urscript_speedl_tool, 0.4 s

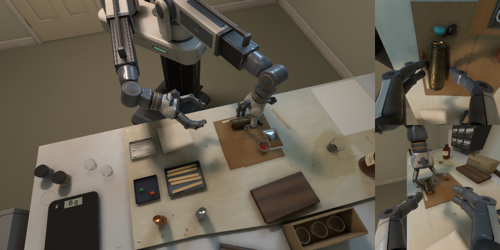R 33 586 379, 93 36 -8, -9 -1 -100, 57, tips 0 -38 145, 12 36 146, -12 37 146. L 212 700 417, -15 99 -3, 19 0 -98, 47, tips 0 32 145, 12 -31 147, -12 -32 147. Camera 728, -2 87 50, 100 3 0

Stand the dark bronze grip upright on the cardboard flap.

speedl(in_tool([0.000, 0.000, 0.000, 0.00, 0.00, 0.00]), a=5) # right
rq_move(138) # right
set_thumb([0.000, 0.000, 0.000]) # right
set_index([0.000, 0.000, 0.000]) # right
set_middle([0.000, 0.000, 0.000]) # right
speedl(in_tool([0.001, 0.000, 0.008, 0.00, 0.00, 0.00]), a=5) # left
rq_move(168) # left
set_thumb([0.000, -0.010, 0.001]) # left
set_index([0.000, 0.010, 0.000]) # left
set_middle([0.000, 0.010, 0.000]) # left
